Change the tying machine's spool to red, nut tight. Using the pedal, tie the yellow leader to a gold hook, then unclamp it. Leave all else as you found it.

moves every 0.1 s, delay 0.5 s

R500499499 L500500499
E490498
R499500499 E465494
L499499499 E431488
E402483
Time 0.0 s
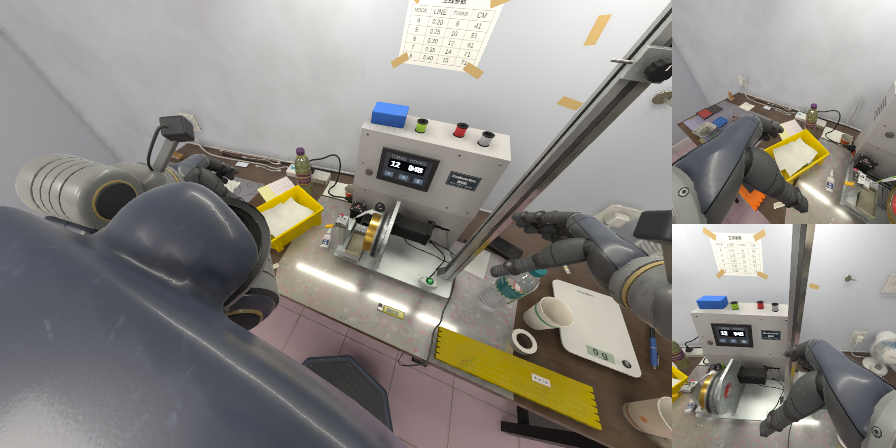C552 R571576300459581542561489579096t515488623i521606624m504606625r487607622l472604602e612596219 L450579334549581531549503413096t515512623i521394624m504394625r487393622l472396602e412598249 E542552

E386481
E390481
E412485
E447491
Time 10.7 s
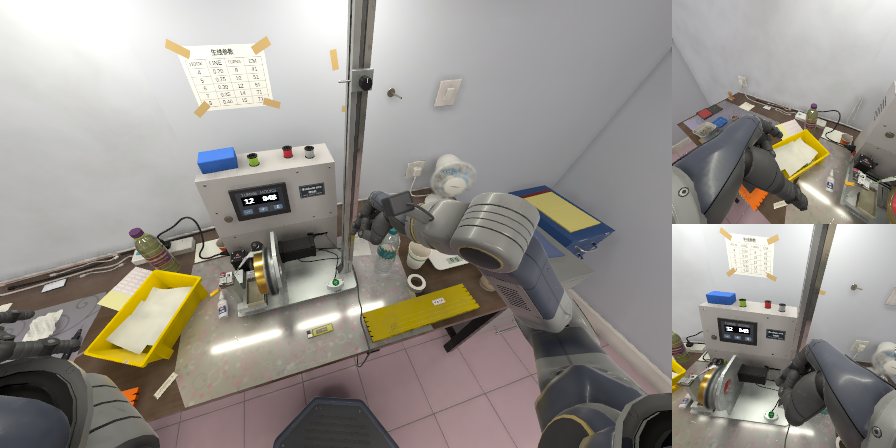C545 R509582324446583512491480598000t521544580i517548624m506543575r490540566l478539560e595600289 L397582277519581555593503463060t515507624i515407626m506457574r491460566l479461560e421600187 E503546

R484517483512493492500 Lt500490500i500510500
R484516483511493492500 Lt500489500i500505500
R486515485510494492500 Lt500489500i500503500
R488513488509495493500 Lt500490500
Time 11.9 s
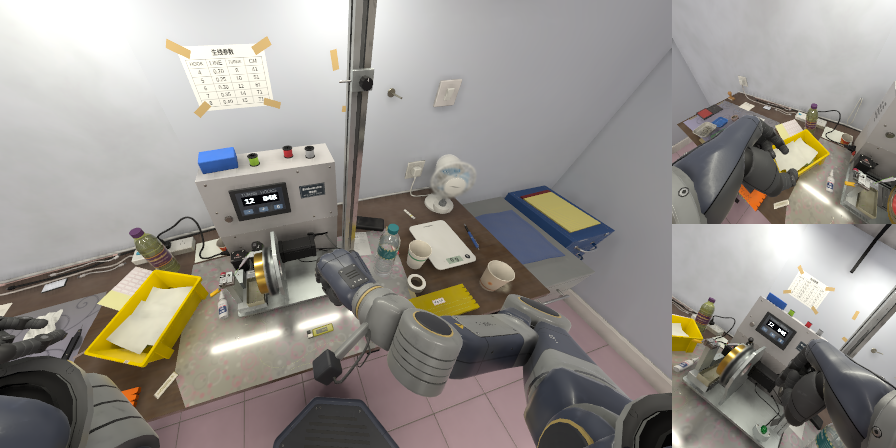C545 R493600309466586538458449575000t521544580i517548624m506543575r490540566l478539560e589606289 L397582277519581555593503463009t516473623i516441623m506457573r490460565l479461559e421600188 E503546

R501499498
hold
hold
hold
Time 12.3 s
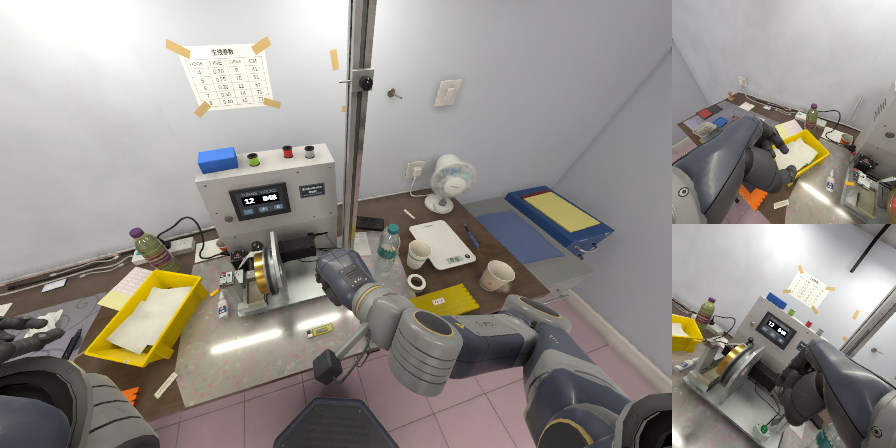C545 R493600309466586538458450575000t521544580i517548624m506543575r490540566l478539560e589606289 L397582277519581555593503463011t515472624i516435624m506456574r490460566l479461559e421600188 E503546

R500499500500499501500
R498496500501499502500
R494492500502499503500
R489486501504497506500e492508498
R486480503506497508500e489515493
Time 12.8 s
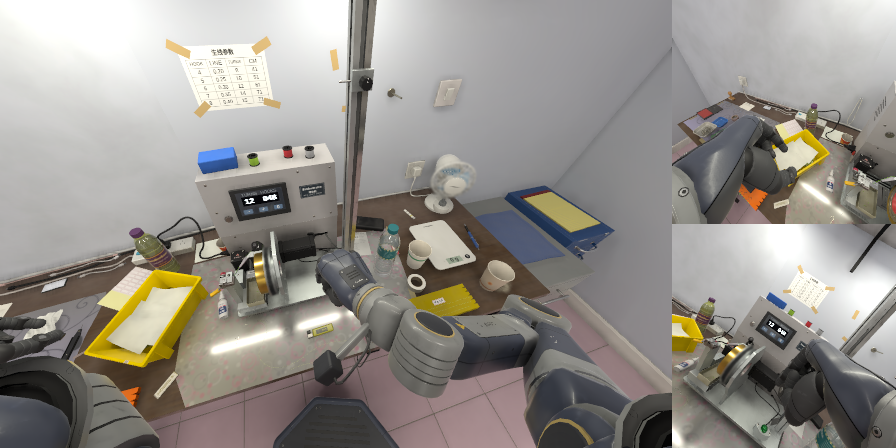C545 R493600308466586538458450575000t521544580i517548624m506543575r490540566l478539560e589606289 L398581277519581555593503463013t515473624i515433625m506456574r490460567l479461560e421600187 E503546

R485474503508497510500e485517491
R484468504510496512500e483519489
R485465505512497513500e480522487
R488463507513499514500e477523483
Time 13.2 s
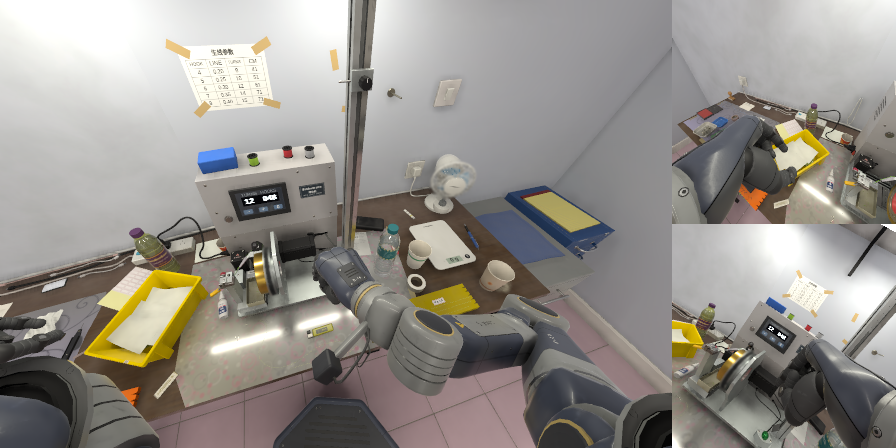C545 R491597309462584539458446573000t521544580i517548624m506543575r490540566l478539560e588606289 L397581277519581555593503463014t515473624i515433625m506456574r490460567l479461560e421600187 E503546

R492462509514500514500e476525477
R498463511515502513500e475525472
R504467513516505511500e474525468
R509473514517508509500e474524462
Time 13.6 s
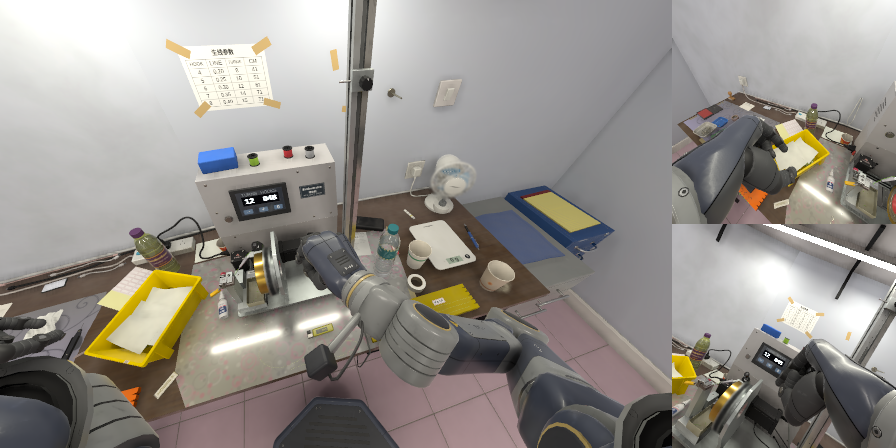C545 R483584311447571547464431564000t521544580i517548624m506543575r490540566l478539560e582613285 L398581277519581555593503463014t515473624i515433625m506456574r490460567l479461560e421600187 E503546

R513481515517510506500e476521457
R516491515516511502500e479518453
R517502514515513497500e482515449
R517512512514514492500e486510447
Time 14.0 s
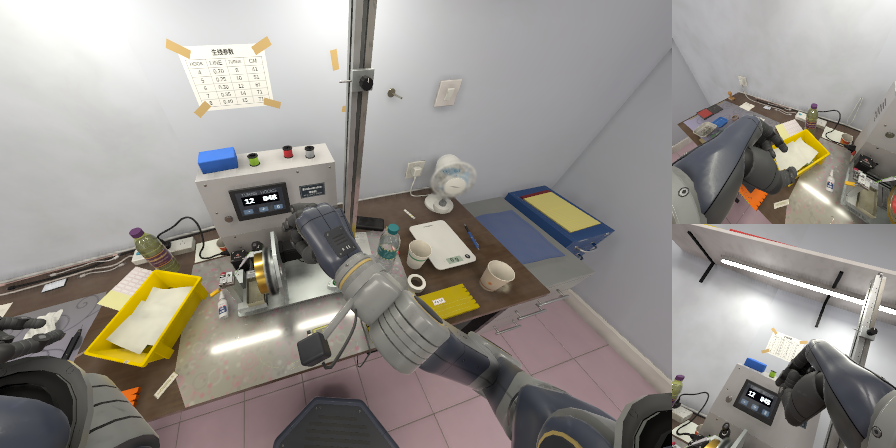C545 R480567316436548560480414548000t521544580i517548624m506543575r490540566l478539560e572623277 L398581277519581555593503463014t515473624i515433625m506456574r490460567l479461560e421600187 E503546

R516522509514513487500e491506446
R514531505513512483500
R511538499512510479500e501497447
R508543494511508475500e506493450
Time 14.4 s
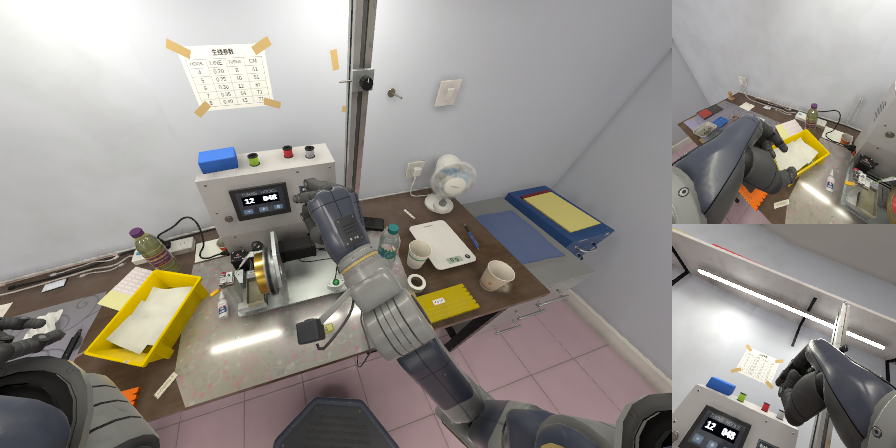C545 R486560324444528578491404528000t521544580i517548624m506543575r490540566l478539560e562632260 L398581277519581555593503463014t515473624i515433625m506456574r490460567l479461560e421600187 E503546

R504549489510504472500
R503553485509501471500
R502555480508498470500e516483459
R503555476508496470500e517482463
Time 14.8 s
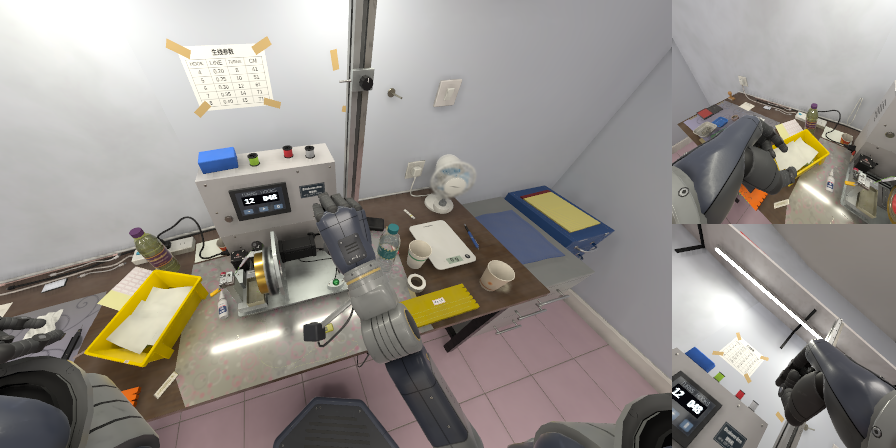C545 R493571328466520592474404511000t521544580i517548624m506543575r490540566l478539560e558635237 L398581277519581555593503463014t515473624i515433625m506456574r490460567l479461560e421600188 E503546

R504556473507493471500e520482469
R506553471506491473500e521482475
R508550471504490475500e521481480
R509545472503490477500e520482484
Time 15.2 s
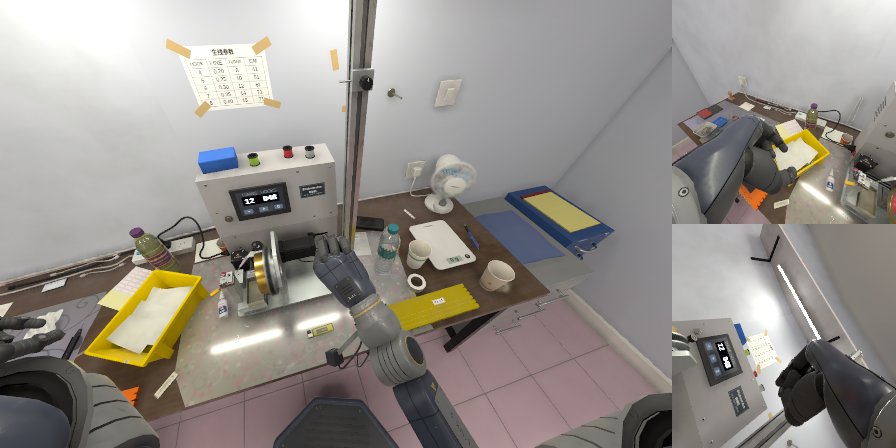C545 R495596321479516597432427497000t521544580i517548624m506543575r490540566l478539560e564629212 L397581277519581555593503463014t515473624i515433625m506456574r490460567l479461560e421600188 E503546

R510539474503490480500 L501500500
R511533477502490484500
R510526481501492487500
R508518486500495490500
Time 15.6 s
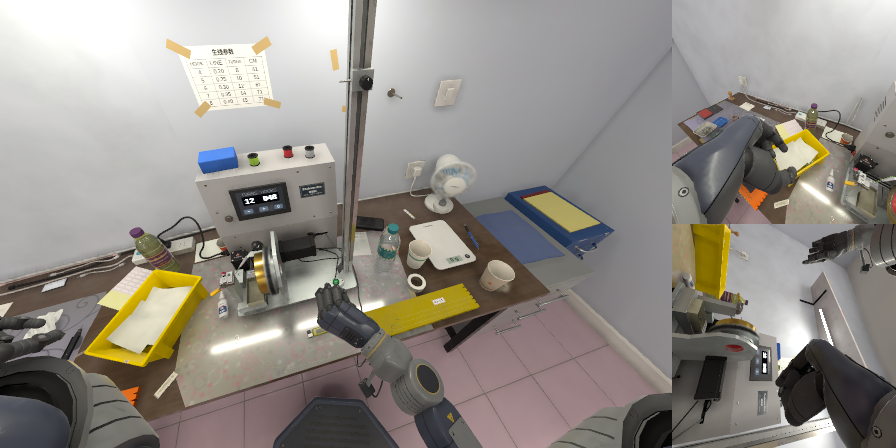C545 R497616311475515596411458483000t521544580i517548624m506543575r490540566l478539560e571622202 L398581277519581555593503463014t515473624i515433625m506456574r490460567l479461560e421600188 E503546

R506511492500497494500
R503505497500498498500
R501502499
hold
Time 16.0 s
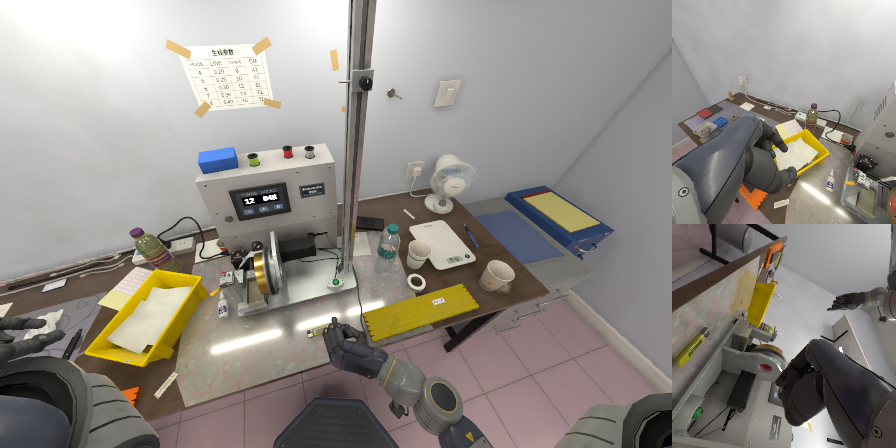C545 R501633300466519592406486468000t521544580i517548624m506543575r490540566l478539560e578615195 L398582277519581555593503463014t515473624i515433625m506456574r490460567l479461560e421600188 E503546

hold
hold
hold
hold
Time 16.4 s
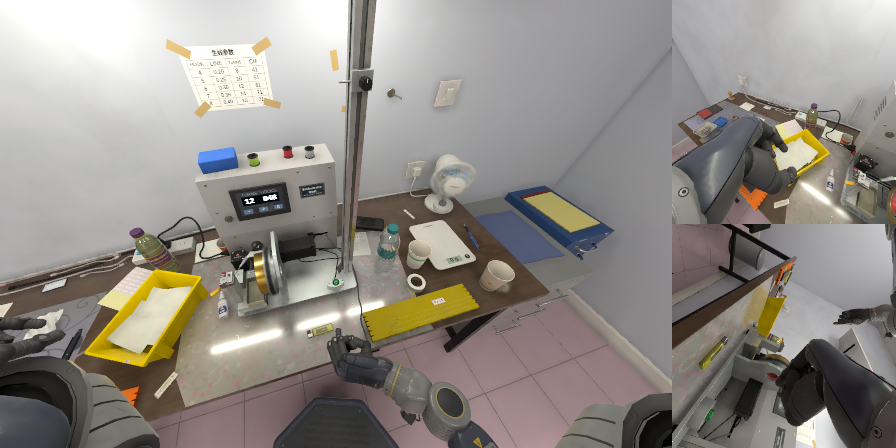C545 R503637296463521590407493464000t521544580i517548624m506543575r490540566l478539560e581613194 L398582277519581555593503463014t515473624i515433625m506456574r490460567l479461560e421600188 E503546

R500500501
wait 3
R501497500 L501497500
R501490500e499491500 L501490500e499490500
R500482500e499483500 L500482500e500483500
R500478500e500479500 L500478500e500479500
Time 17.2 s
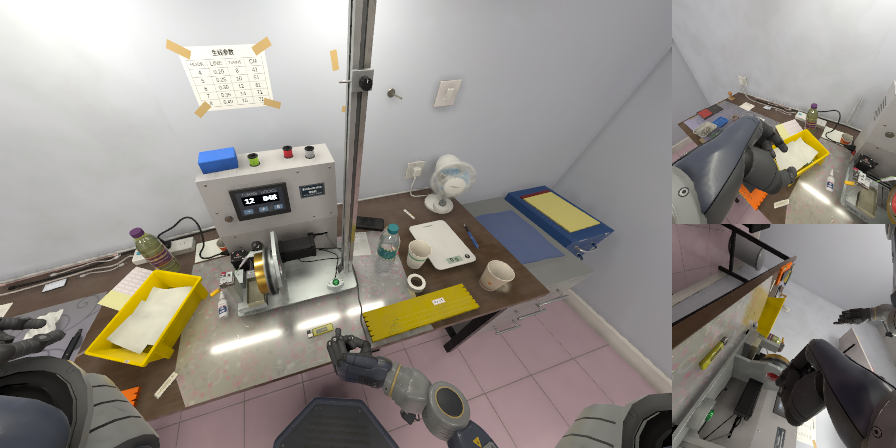C545 R502637296463521590407493464000t521544580i517548624m506543575r490540566l478539560e581613194 L398582277519581555593503463014t515473624i515433625m506456574r490460567l479461560e421600188 E503546

R500480501e500480500 L501480500e501480500
R501485501e499482500 L501485500e503486501
R501493500e499491500 L501493500
Re499498500
